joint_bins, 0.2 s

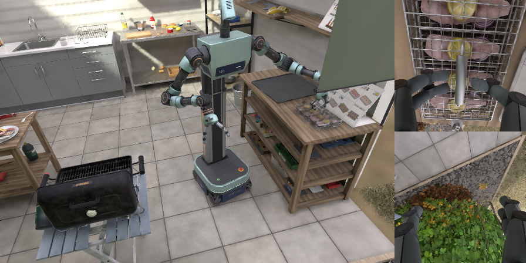R joints -19 33 136 19 -78 -33, 429 -298 961, 57 0 -82, 46 83 32, 126, tips 0 -75 146, 12 74 147, -12 74 147. L joints 7 52 76 52 -88 -113, 428 577 876, 0 0 -100, 20 98 0, 32, tips 0 25 130, 12 -24 131, -12 -24 130. Torso joints 784. Base. Camera 1457 -901 1870, -74 34 -58, 46 89 -6

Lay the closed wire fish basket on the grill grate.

128 128 128 128 128 128 255 128 128 128 128 128 128 128 128 128 130 123 123 123 131 125 64 128 128 128 128 128 128 128 128 128 128 128 128 128
